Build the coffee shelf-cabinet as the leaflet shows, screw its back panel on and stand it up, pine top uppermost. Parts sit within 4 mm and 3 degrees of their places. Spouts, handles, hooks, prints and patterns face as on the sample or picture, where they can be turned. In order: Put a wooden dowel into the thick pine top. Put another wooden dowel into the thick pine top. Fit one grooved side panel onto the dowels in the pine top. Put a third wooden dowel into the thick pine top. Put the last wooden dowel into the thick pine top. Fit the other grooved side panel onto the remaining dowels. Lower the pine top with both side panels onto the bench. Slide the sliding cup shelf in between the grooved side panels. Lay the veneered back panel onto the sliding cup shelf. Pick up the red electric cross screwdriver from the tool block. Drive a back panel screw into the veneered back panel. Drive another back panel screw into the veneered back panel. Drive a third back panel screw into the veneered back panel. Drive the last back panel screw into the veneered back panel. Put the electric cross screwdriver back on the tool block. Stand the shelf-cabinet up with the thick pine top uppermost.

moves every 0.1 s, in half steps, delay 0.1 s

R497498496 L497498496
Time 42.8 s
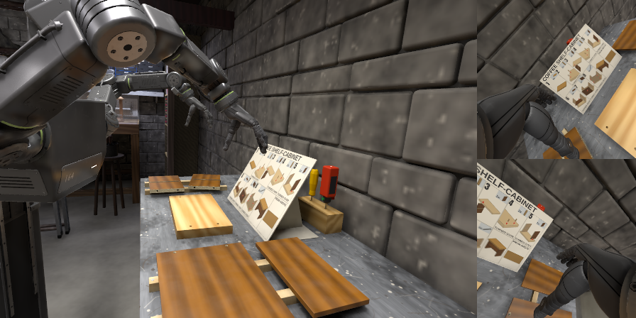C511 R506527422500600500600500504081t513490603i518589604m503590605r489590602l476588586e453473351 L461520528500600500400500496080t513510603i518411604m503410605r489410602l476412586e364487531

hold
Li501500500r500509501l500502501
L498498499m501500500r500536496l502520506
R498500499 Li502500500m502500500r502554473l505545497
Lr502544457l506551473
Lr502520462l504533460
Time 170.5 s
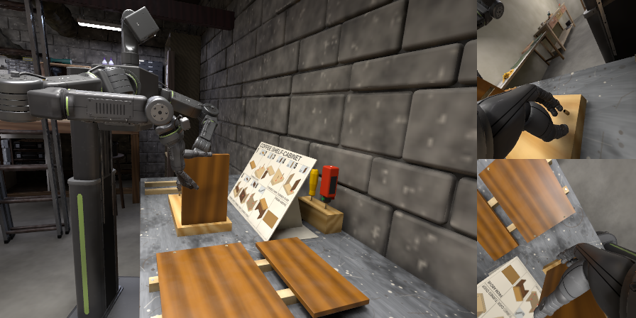C511 R478546429576542550465591477081t513490603i518589604m503590605r489590602l476588586e380502396 L448586519497600495544505590023t513478605i520441607m506443605r492466555l482467550e462510607

L496436503i500502499
L497460501
hold
hold
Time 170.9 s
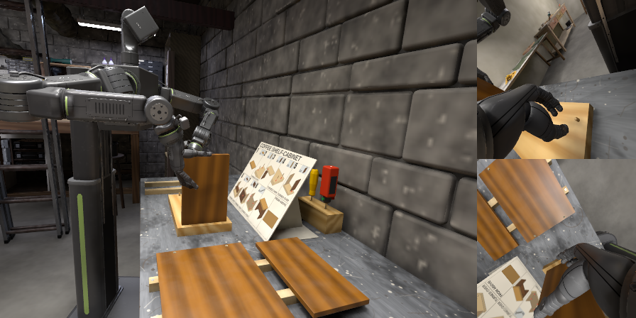C511 R477545429576542550465591477081t513490603i518589604m503590605r489590602l476588586e380502396 L448575519498600496544505590022t513478605i520443606m506443605r492466555l482467550e463503609

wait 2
Lt500501500i500499500
Lt500508501i500491501m500495501r499500503l500500501
Lt500519501i499480501m499484502r499499523l501502512
Lt500527499i498472499m498478502r497478543l499492532
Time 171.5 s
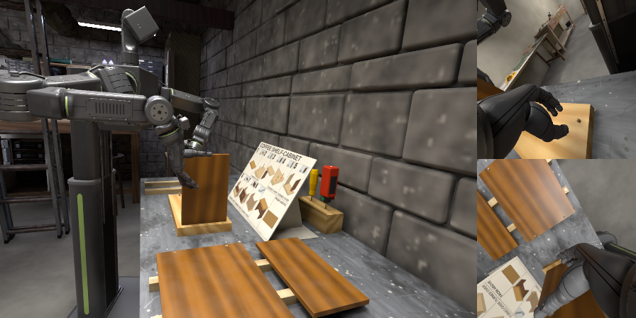C511 R477545429576542550465591477081t513490603i518589604m503590605r489590602l476588586e380502396 L448574519498600496544505590025t513480605i520441606m506443605r492466555l482467550e463503609

Lt500525497m498477500r497455543l495465539
Li499487497m498481498r499447523l493448524
Ll495457506
Lm500494499r501483498l499477495
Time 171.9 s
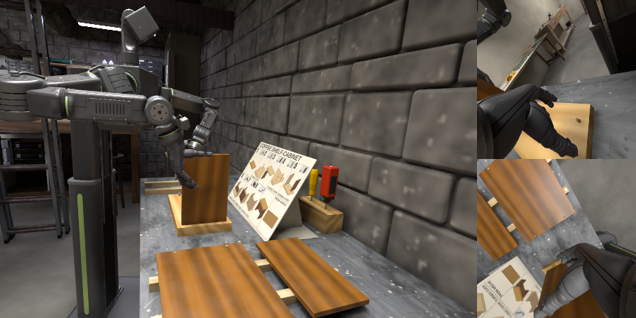C511 R477545429576542550465591477081t513490603i518589604m503590605r489590602l476588586e380502396 L448574519498600496544505590080t512508603i518413605m504416606r489428604l478438592e463503609

Lt500501500r500494499
Ll500495497
Lr500499500
hold
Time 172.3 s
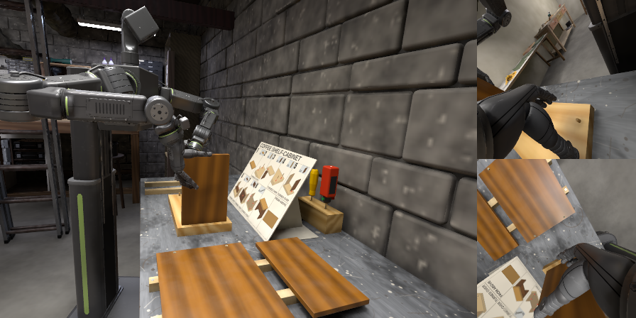C511 R477545429576542550465591477081t513490603i518589604m503590605r489590602l476588586e380502396 L448574519498600496544505590080t512511603i518412605m504410605r490411602l477416588e463503609

hold
Ll500498499
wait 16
L499500506503492504500t500492502i500503501m500503500r500503500l500502501
L499500511506482510500t500486502i500508501m500509500r500508500l500506503
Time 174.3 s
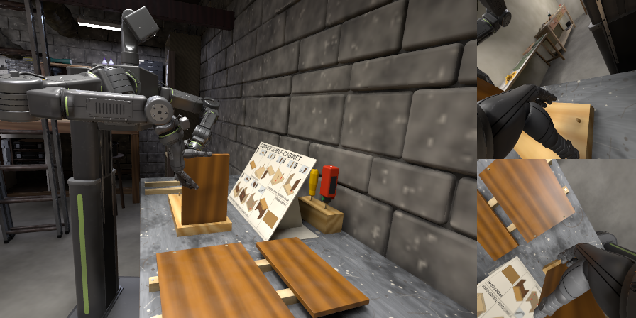C511 R477545429576542550465591477081t513490603i518589604m503590605r489590602l476588586e380502396 L448574519498600496544505590080t512511603i518412605m504410605r490410602l476412586e463503609

L498502517511470517500t500484501i500512500m500512500r500512500l500508504
L498504521516460522500t500488500m500511500r500512500
L500504525518454525500t500498500m500511500r500511500l501506503
L504502527520448526500t500497500i500501499m500505500r500505500l501508502
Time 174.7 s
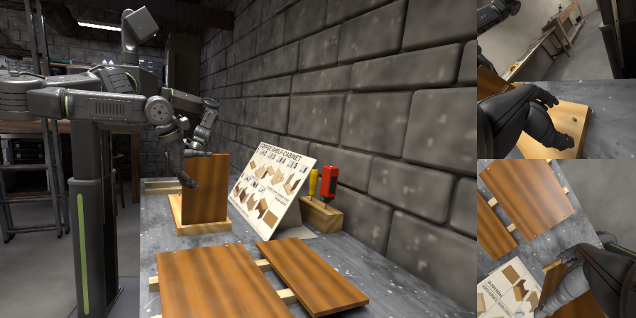C511 R477545429576542550465591477081t513490603i518589604m503590605r489590602l476588586e380502396 L447575521490599500530503595059t513495605i518425606m504422605r490422602l476419590e462503611

L505500530519446528500i500504500m500505500r500504500e488492523
L505498530519446528500t500491500m500499500
L507494531517446527500t500499500m500502500
L508492531516446529500t500494499i500504500m500503499
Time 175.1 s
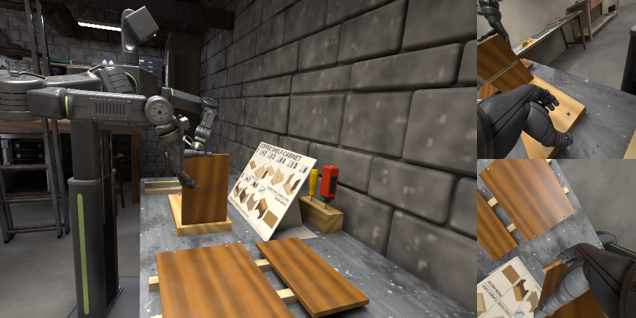C511 R477545429576542550465591477081t513490603i518589604m503590605r489590602l476588586e380502396 L448575526472596506499494600050t513491605i518428605m504428606r490429602l477427592e460502615

L509490534516446529500t500503500i500501500m500502500
L511490535516446529500
L513488536515446528500t500504500
L514486539515444528500e475484534
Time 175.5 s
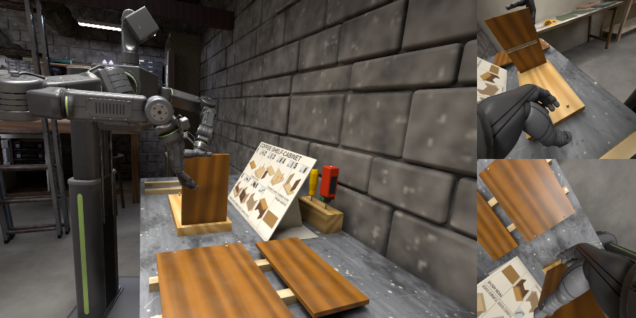C511 R477545429576542550465591477081t513490603i518589604m503590605r489590602l476588586e380502396 L449573531454589503469481593047t512490605i518430605m504430605r490429602l477428592e456501620

L514486541515444528500e473484534
L514486541515444528500e472482537
L514486543512444529500e467486537
L514486546512444529500
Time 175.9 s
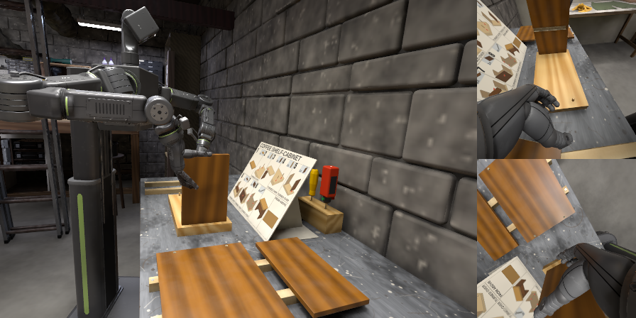C511 R477545429576542550465591477081t513490603i518589604m503590605r489590602l476588586e380502396 L452571538440580493445466576049t512492604i518430605m504430605r490429602l477428592e451498627

L515486549510444528500
L514488550510444528500
L513490552510444528500
L514490555510444528500
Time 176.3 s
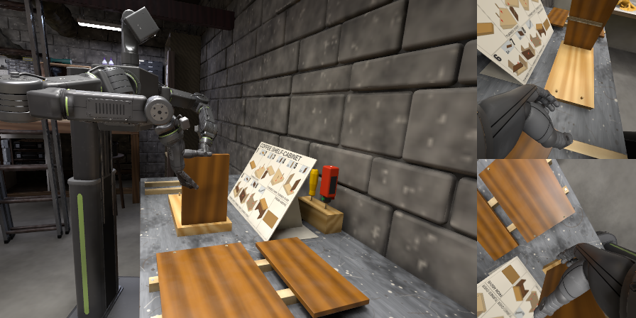C511 R477545429576542550465591477081t513490603i518589604m503590605r489590602l476588586e380502396 L454568545433570475430451552049t512492604i518430605m504430605r490429602l477428592e444496634

L515492558508444527500
L514494559508444527500
L514496564508444527500e450486530
L513498566508444527500
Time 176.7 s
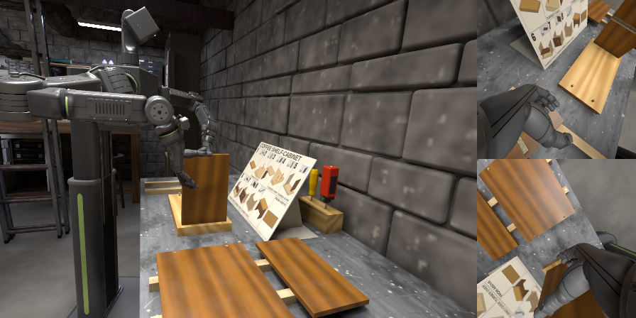C511 R477545429576542550465591477081t513490603i518589604m503590605r489590602l476588586e380502396 L457567554434560456427436524049t512492604i518430605m504430605r490429602l477428592e435495640

L512502567507444526500
L510506571507442526500
L510510575507442526500
L508512579504442527500
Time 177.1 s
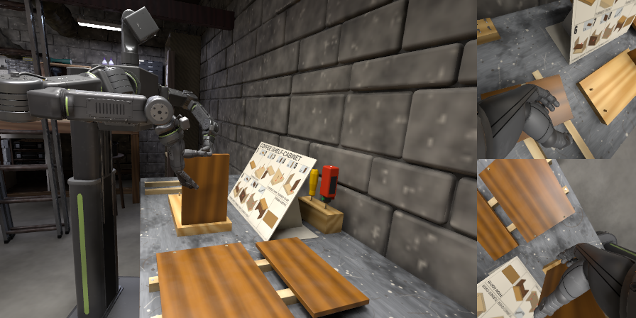C511 R477545429576542550465591477081t513490603i518589604m503590605r489590602l476588586e380502396 L460566565443552437434425497049t512492604i518430605m504430605r490429602l477428592e426493645

L507516581504444527500
L506520584504444527500
L506526587504442527500
L505532590503442524500
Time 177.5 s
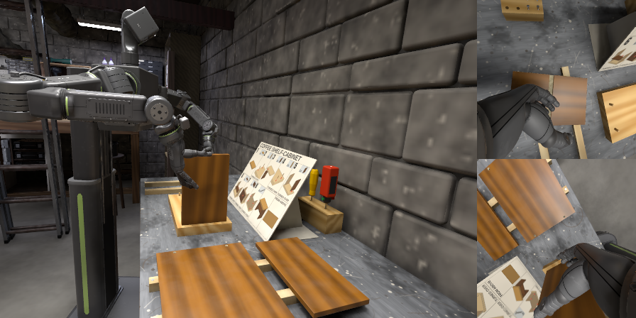C511 R477545429576542550465591477081t513490603i518589604m503590605r489590602l476588586e380502396 L462569579460546421453415475049t512492604i518430605m504430605r490429602l477428592e415493649

L502536596503442524500
L500542599503442524500
L500544599501444523500
L499546592500448522500
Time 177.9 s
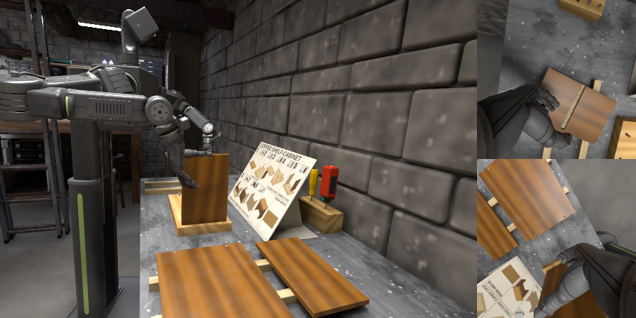C511 R477545429576542550465591477081t513490603i518589604m503590605r489590602l476588586e380502396 L464575594483543411478411461049t512492604i518430605m504430605r490429602l477428592e408494650

L499538576500458518500
L497530557502468514500
L498518533
L499508515
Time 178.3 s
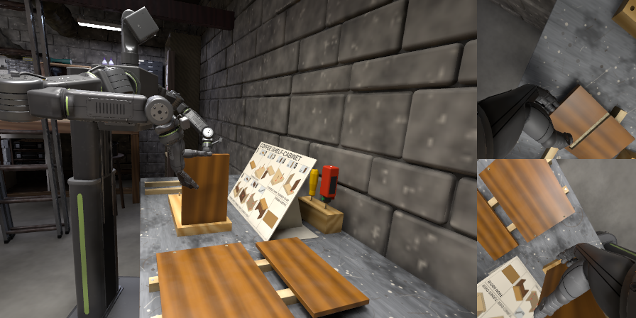C511 R477545429576542550465591477081t513490603i518589604m503590605r489590602l476588586e380502396 L464582609503541409500409459049t512492604i518430605m504430605r490429602l477428592e405494651

hold
hold
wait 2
L499498497
hold
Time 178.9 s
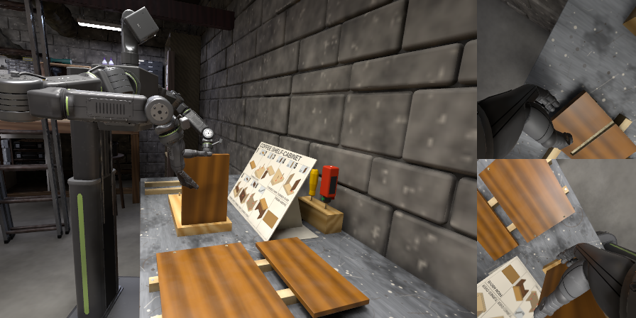C511 R477545429576542550465591477081t513490603i518589604m503590605r489590602l476588586e380502396 L464583611505542409502409458049t512492604i518430605m504430605r490429602l477428592e405495651

hold
hold
L499516497
L499532497
L499544493
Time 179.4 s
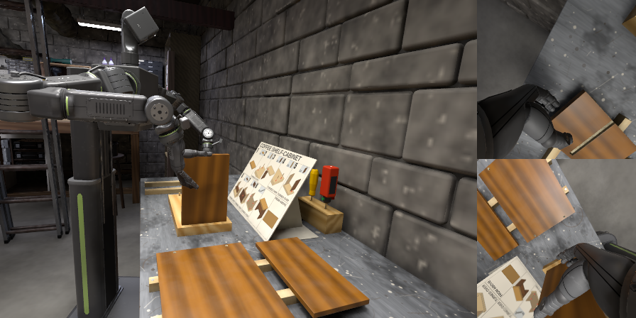C511 R477545429576542550465591477081t513490603i518589604m503590605r489590602l476588586e380502396 L465584610505542409502409458049t512492604i518430605m504430605r490429602l477428592e406495651

L499544488500498500500
L499534477
L502520467
L501510460
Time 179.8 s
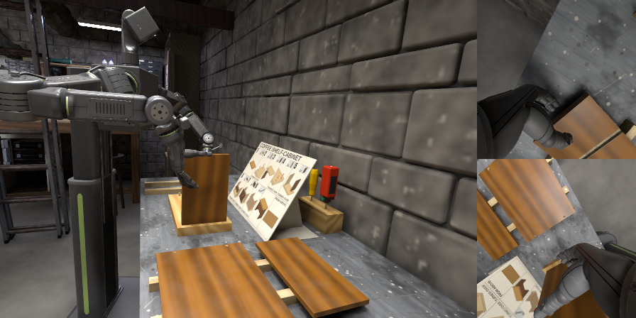C511 R477545429576542550465591477081t513490603i518589604m503590605r489590602l476588586e380502396 L465591608505542409503409458049t512492604i518430605m504430605r490429602l477428592e411497649

L500504457
L499502459
L500502462
L500500473
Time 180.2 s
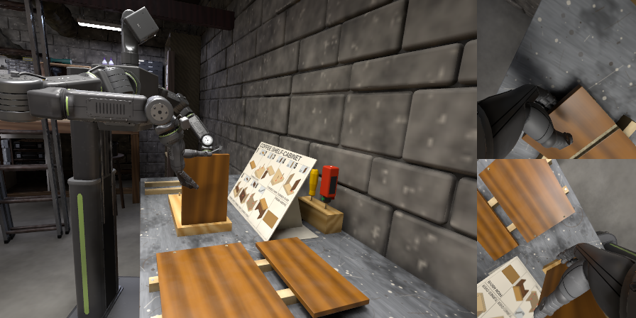C511 R477545429576542550465591477081t513490603i518589604m503590605r489590602l476588586e380502396 L465592601505542409503409458049t512492604i518430605m504430605r490429602l477428592e414498649

L500500487
hold
Lm500499500
Lm500498500l499501501
Lt500497500i500503500m500503500r500503500
Lt500491500i500509500m500509500r500508500l500501500
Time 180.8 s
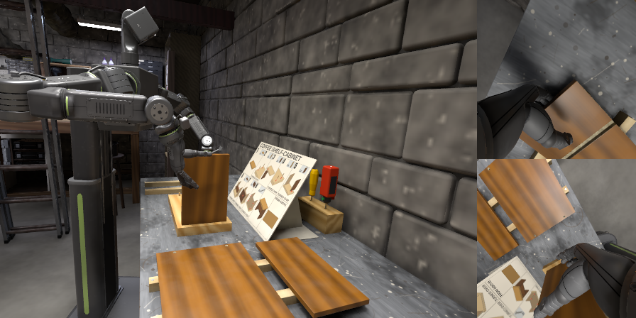C511 R477545429576542550465591477081t513490603i518589604m503590605r489590602l476588586e380502396 L466593598506542410503409458049t512492604i518430605m504430605r490429602l477426591e415499648

Lt500488500i500512500m500512500r500512500l501500500
Lt500489500m500512500r500512500
Lt500490500i500497500m500512500r500512500
Lt500490500m500499499r500499500
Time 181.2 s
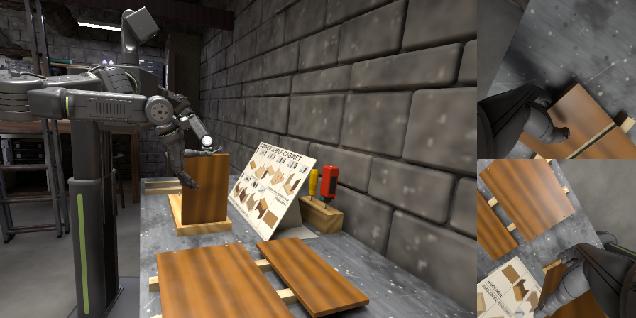C511 R477545429576542550465591477081t513490603i518589604m503590605r489590602l476588586e380502396 L466593598506542409503409458028t512481605i518440605m504441606r490440602l477426592e415499648

Lt500499499i500503500m500500499r500502499
Lt501491496i500513498m500502498r500503499
Lt502482492i499519496m500508497r500505499l500501500
Lt503475489i499517495m500509497r500505499l500502500
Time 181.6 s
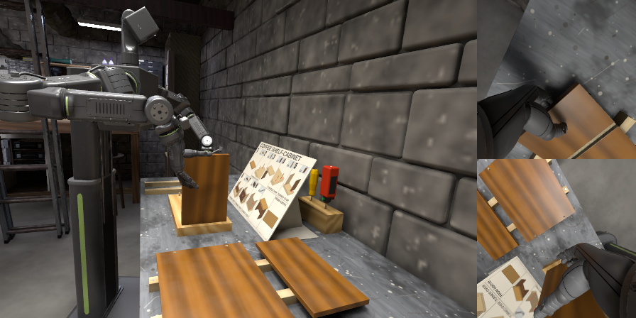C511 R477545429576542550465591477081t513490603i518589604m503590605r489590602l476588586e380502396 L466593598506542409503409458019t513474603i518442605m504443605r490442602l477426592e415499648

Lt503479490r500505499
Lt503478490i500515495m500510497l500501500
Lt503478490i500516495m500511497l500501500
Li499517494r501506498
Lt503477489m501511496l500501500
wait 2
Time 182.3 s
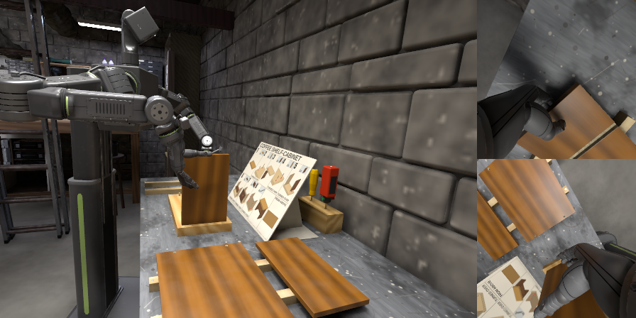C511 R477545429576542550465591477081t513490603i518589604m503590605r489590602l476588586e380502396 L466593598506542409503409458011t513470602i516446605m503446605r490445602l477429592e415499648

L497496501
L498492499
L497478496504500500500
L497462492506500501500
L498442483511500501500
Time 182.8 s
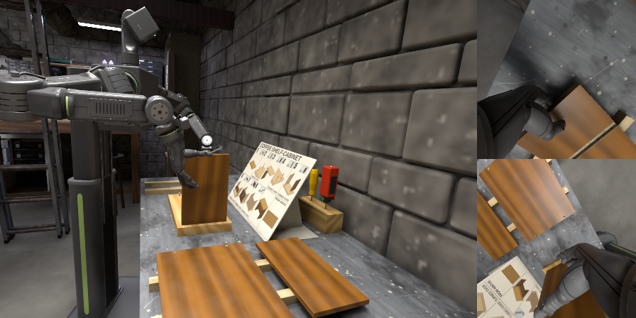C511 R477545429576542550465591477081t513490603i518589604m503590605r489590602l476588586e380502396 L466592598506542410503409458011t513470602i516447605m503447605r490445602l477430592e414498649

L500428473513500500500
L502420462515500501500t503474487i501517494m500511496r500503499l500501500
L503418456515502501500
L501420451519502503500
